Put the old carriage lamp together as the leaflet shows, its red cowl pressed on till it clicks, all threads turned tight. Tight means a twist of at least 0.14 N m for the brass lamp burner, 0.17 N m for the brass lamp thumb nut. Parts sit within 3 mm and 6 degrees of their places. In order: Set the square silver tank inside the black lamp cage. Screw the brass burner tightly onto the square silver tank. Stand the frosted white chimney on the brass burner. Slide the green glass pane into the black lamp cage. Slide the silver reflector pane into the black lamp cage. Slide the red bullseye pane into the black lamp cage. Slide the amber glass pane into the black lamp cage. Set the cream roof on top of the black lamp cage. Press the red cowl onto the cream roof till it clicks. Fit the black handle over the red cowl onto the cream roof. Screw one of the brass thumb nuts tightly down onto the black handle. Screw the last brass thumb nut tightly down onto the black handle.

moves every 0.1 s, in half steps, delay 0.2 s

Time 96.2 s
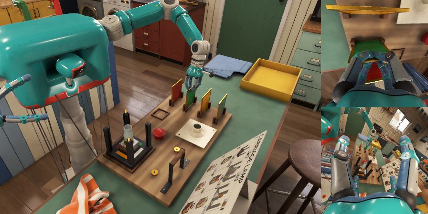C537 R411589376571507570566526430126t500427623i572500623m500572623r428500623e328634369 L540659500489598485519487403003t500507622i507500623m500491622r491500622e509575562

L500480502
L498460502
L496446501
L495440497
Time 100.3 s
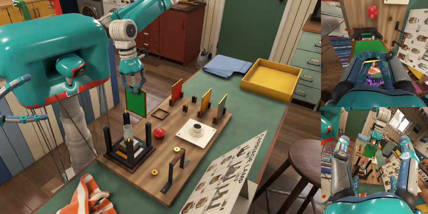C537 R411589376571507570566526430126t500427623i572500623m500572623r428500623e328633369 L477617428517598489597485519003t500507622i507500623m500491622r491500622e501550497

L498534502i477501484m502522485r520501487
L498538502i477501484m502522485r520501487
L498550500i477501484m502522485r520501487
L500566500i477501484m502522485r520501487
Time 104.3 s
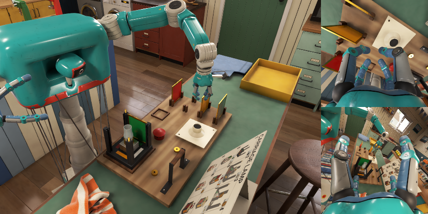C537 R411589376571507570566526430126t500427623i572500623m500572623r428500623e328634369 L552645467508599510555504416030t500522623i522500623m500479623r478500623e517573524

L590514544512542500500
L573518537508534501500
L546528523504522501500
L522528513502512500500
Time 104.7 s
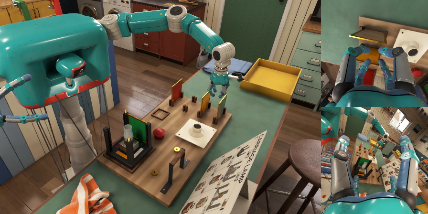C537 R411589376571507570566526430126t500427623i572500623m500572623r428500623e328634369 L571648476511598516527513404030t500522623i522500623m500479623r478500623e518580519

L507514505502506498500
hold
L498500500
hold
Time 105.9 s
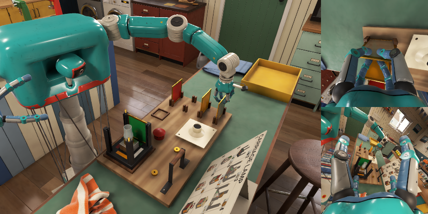C537 R411589376571507570566526430126t500427623i572500623m500572623r428500623e328634369 L576658478513597519520516403017t500515623i516500623m500485623r484500623e518587515

Lt500496500i495500500m500505500r505500500
Lt500496500i495500500m500505500r505500500
Lt500499500i495500500m500501500r505500500
Lt500497498i495500497m500506496r505500497
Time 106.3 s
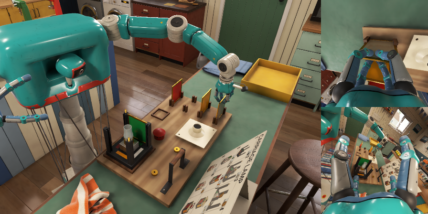C537 R411589376571507570566526430126t500427623i572500623m500572623r428500623e328634369 L576659477513597519520516403008t500511623i512500623m500489624r488500623e518587515

Lt500491494i486500491m500515490r514500491
Lt500485490i479500484m500523484r521500485
Lt500484490i477500484m500523484r521500485
Li479500485
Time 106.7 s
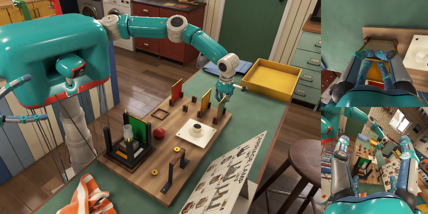C537 R412589376571507570566526430126t500427623i572500623m500572623r428500623e328634369 L576659478513597519520516403004t500509622i509500623m500491622r491500622e518587515

L498488500t500486491
L498470500
L498452502
L498442502
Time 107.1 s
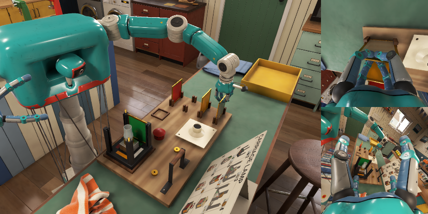C537 R412589376571507570566526430126t500427623i572500623m500572623r428500623e328634369 L576657477513597519520516403003t500508622i509500622m500492622r492500622e518585516

L487440494
L466442477500502500500
L443450463
L428462453
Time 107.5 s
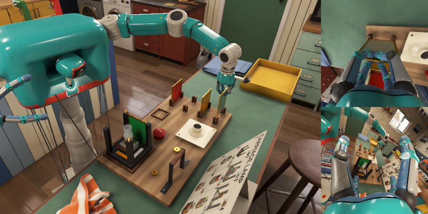C537 R412589376571507570566526430126t500427623i572500623m500572623r428500623e328634369 L574645476513597519520516403003t500508622i509500622m500492622r492500622e517578518

L418470446e492464489
L416474445500500502500
L416474445
L418474444
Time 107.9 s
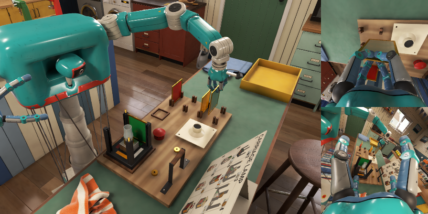C537 R412588376571507570566526430126t500427623i572500623m500572623r428500623e328633369 L559637465513597519519516403003t500508622i509500622m500492622r492500622e516571517

L418474446
L418474444
L418474444
L418474446
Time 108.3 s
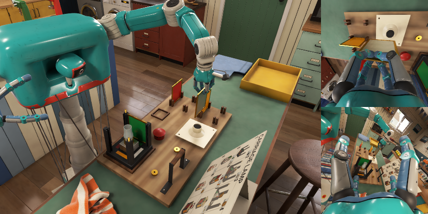C537 R411589376571507570566526430126t500427623i572500623m500572623r428500623e328633369 L541631453513597518519516403003t500508622i509500622m500492622r492500622e513567510

L418474446500500502500
L418474446
L418474446e471480448
L418474446e467480447
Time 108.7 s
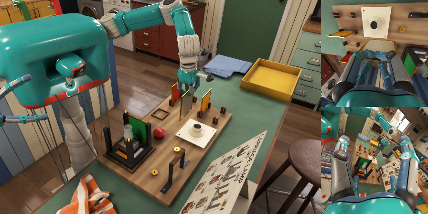C537 R411589376571507570566526430126t500427623i572500623m500572623r428500623e328633369 L524625440512598518519516403003t500508622i509500622m500492622r492500622e509564501

L418472444e465484445
L418472444e461486446
L418474446
L418474446
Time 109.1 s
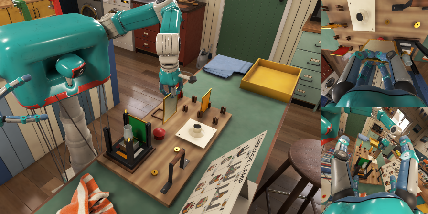C537 R411588376571507570566526430126t500427623i572500623m500572623r428500623e328633369 L506619427512598518519515403003t500508622i509500622m500492622r492500622e501560488

L420474446498502502500
L423476448
L434488458
L455508471
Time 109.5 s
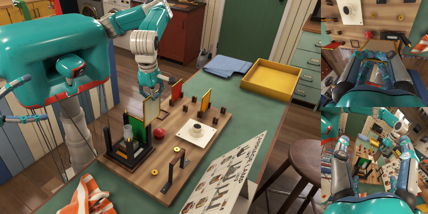C537 R411589376571507570566526430126t500427623i572500623m500572623r428500623e328634369 L489614415512598518518515403003t500508622i509500622m500492622r492500622e491558476

L477518485
hold
hold
L498500502
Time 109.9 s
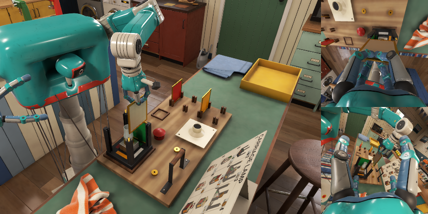C537 R411589376571507570566526430126t500427623i572500623m500572623r428500623e328634369 L481615409512598517518515403003t500508622i509500622m500492622r492500622e486560471

hold
L498508502500498498500
L501522504
L501532504
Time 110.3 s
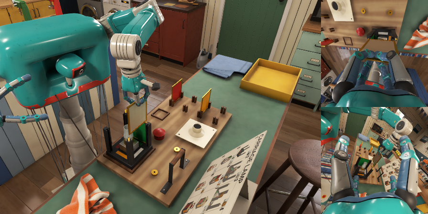C537 R411589376571507570566526430126t500427623i572500623m500572623r428500623e328634369 L481615409512598517519515403003t500508622i509500622m500492622r492500622e486560471

L500532502500500498500
L498534502
L496538503
L498548502
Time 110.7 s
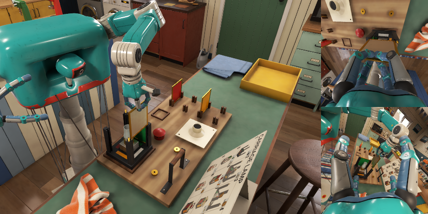C537 R411589376571507570566526430126t500427623i572500623m500572623r428500623e328634369 L481622409513598517519515403003t500508622i509500622m500492622r492500622e488563471

L500566500500498500500t500486492i478500485m501522486
L498578500
L498584500
L498576502
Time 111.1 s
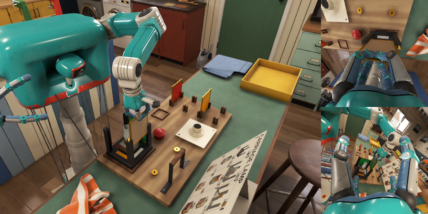C537 R411589376571507570566526430126t500427623i572500623m500572623r428500623e328634369 L481636409513598518520515403003t500508622i509500622m500492622r492500622e489570469

L498560502
L498542502
L498530502
L498520500
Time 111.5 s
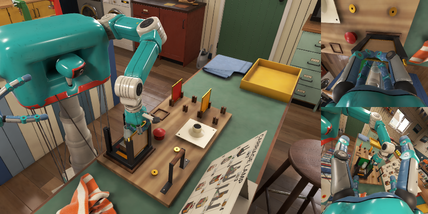C537 R411589376571507570566526430126t500427623i572500623m500572623r428500623e328634369 L481649409513598518520515403003t500508622i509500622m500492622r492500622e490577468

hold
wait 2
Lt500493496i488500493m501512493r511500494
L498500502500502500500t500501500i499500500m500501500r501500500
L498498502t500502500i501500500m500499500r499500500
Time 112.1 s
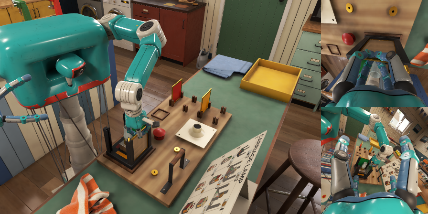C537 R411589376571507570566526430126t500427623i572500623m500572623r428500623e328634369 L481652409513598517520515403003t500508622i509500622m500492623r492500622e489579468

L498492500500498500500t500502500i503500500m500497500r497500500
L498474498t500503499i503500499m500497499r497500499
L498454502t500508500i508500500m500491500r492500500
L506438523496500503500t500511500i511500500m500487500r488500500
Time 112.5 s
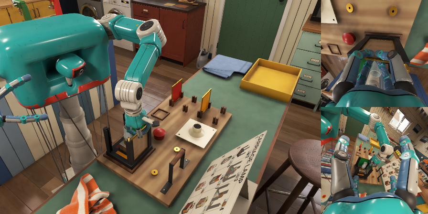C537 R412589376571507570566526430126t500427623i572500623m500572623r428500623e328634369 L481649409513598518520515403010t500512623i512500623m500489623r488500622e489577468

L516438548493502505500t500508501i509500501m500490501r491500501e544444558
L528462574489500506500
L537494591489500508500m500499500
L540508599487500510500
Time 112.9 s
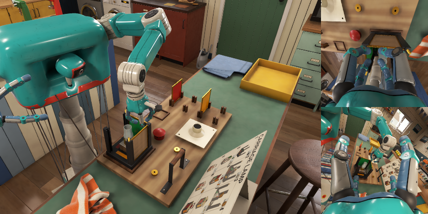C537 R411589376571507570566526430126t500427623i572500623m500572623r428500623e328633369 L484638418510599512519510402030t500521623i521500623m500478623r479500623e498567479

L540510599487500510500
L541512601487500508500
L539512601487500508500
L538512599487500510500
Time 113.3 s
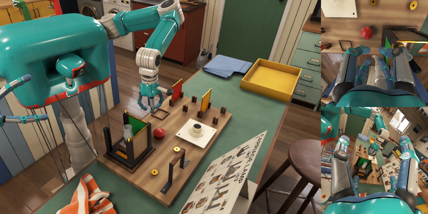C537 R411589376571507570566526430126t500427623i572500623m500572623r428500623e328634369 L493639439503600502519502402030t500522623i522500623m500479623r479500623e511566505

L540512599487500510500e514500625
L540512599487500508500
L540510599487500508500
L540512599487500510500
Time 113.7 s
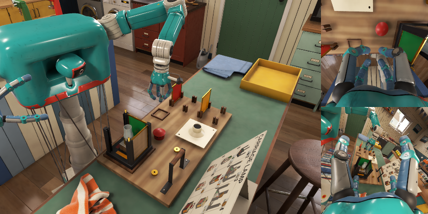C537 R411589376571507570566526430126t500427623i572500623m500572623r428500623e328634369 L501642460496600492519493402030t500522623i522500623m500479623r479500623e515566533

L540512599487500510500
L540510597487500508500
L540510597487500508500
L542512598487500508500
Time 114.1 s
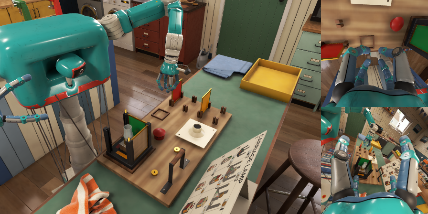C537 R411589376571507570566526430126t500427623i572500623m500572623r428500623e328634369 L510644482489598483520485403030t500522623i522500623m500479623r479500623e509569560

L542512597487500508500
L540512595487502510500
L537514589487502508500
L529524564491500506500
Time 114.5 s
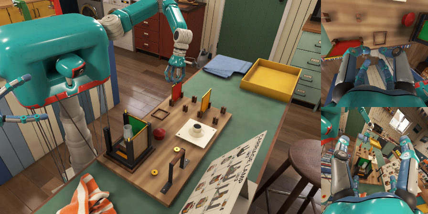C537 R411589376571507570566526430126t500427623i572500623m500572623r428500623e328634369 L518646503482595473521477405030t500522623i522500623m500479623r479500623e497569577

L516530538494500503500
L507522515
hold
L500502500
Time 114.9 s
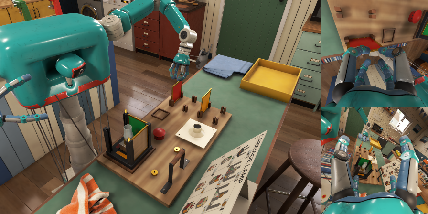C537 R411589376571507570566526430126t500427623i572500623m500572623r428500623e328634369 L522651513479593469521473406030t500522623i522500623m500479623r479500623e494569581

hold
L500504500t500496500i496500500m500504500r504500500
L498520498502502498500t500495500i495500500m500505500
L495538497t500495500i495500500r505500500
L496540499502502498500t500495500i495500500m500505500r505500500
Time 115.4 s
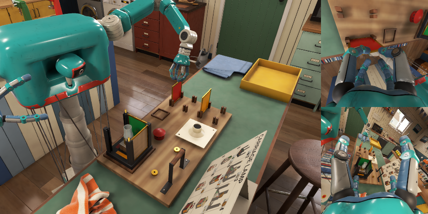C537 R411589376571507570566526430126t500427623i572500623m500572623r428500623e328634369 L522652513479593469521473406025t500519623i520500623m500481623r481500623e495569580

L498534500t500495500i495500500m500505500r505500500
L498520502t500495500i495500500m500505500r505500500
Lt500495500i494500500m500505500r505500500
Lt500495500i494500500m500505500r505500500
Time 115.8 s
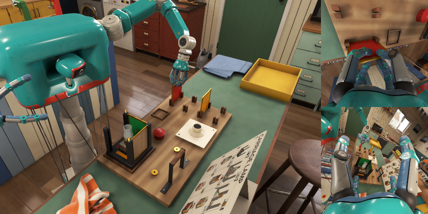C537 R411589376571507570566526430126t500427623i572500623m500572623r428500623e328634369 L522659512480593470519474405014t500513623i514500623m500486623r486500623e497570578

Lt500495500i494500500m500505500r505500500
Lt500500499i494500500m500502500r506500500
Lt500495497i493500496m500507496r507500496
Lt500489493i485500490m500516490r515500490
Lt500483490i477500483m500523484r522500484
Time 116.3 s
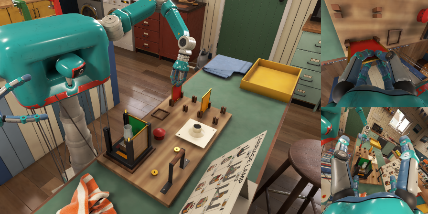C537 R411589376571507570566526430126t500427623i572500623m500572623r428500623e328634369 L522659512480593470519474405008t500510623i510500625m500489624r490500624e497570578

Lt500484490i477500483m500523484r523500484
Lr522500485
hold
L500496500
L500480500
L498460500
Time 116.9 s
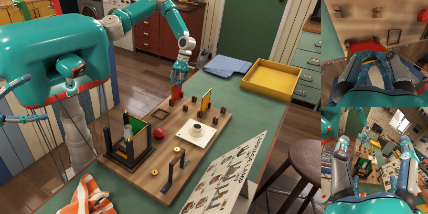C537 R411589376571507570566526430126t500427623i572500623m500572623r428500623e328634369 L522659512480593470519474405003t500508622i508500623m500491622r491500622e497570578

L496446503
L496438499
L488428488
L475422474e487498510
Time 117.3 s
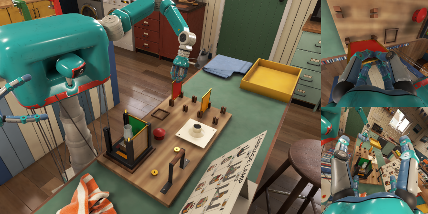C537 R411589376571507570566526430126t500427623i572500623m500572623r428500623e328634369 L521650512480593470520474405003t500508622i508500623m500491622r491500622e493568581

L460434452e500500500
L447454434e517500483
L439466425500500502500
L439468423
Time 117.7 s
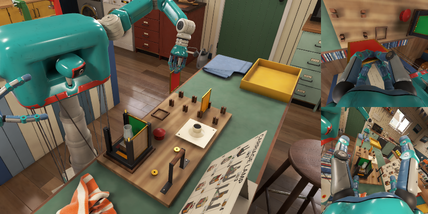C537 R411588376571507570566525430126t500427623i572500623m500572623r428500623e328633369 L515635504480593470520474406003t500508622i508500623m500491622r491500622e493568581

L437470425
L437468425
L439468423
L439468423500500502500
